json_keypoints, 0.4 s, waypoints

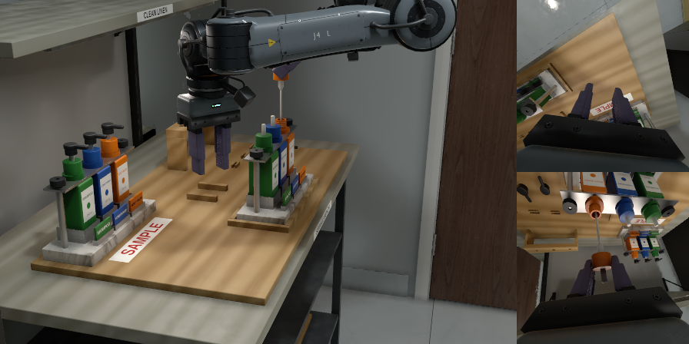R 241 -94 295, 67 21 -71, -30 95 0, 32. L 262 273 201, 0 0 -100, 62 79 0, 37. Base. Camera -142 1289 580, 28 -90 -34, -95 -30 0
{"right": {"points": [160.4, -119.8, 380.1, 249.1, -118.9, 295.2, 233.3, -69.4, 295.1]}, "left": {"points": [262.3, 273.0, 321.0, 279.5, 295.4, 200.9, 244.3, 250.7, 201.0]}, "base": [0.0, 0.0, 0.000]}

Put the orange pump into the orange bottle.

{"right": {"points": [160.9, -119.7, 320.6, 244.6, -103.5, 235.6, 238.5, -84.4, 235.5]}, "left": {"points": [262.4, 272.8, 321.0, 279.6, 295.2, 201.0, 244.5, 250.4, 201.1]}}
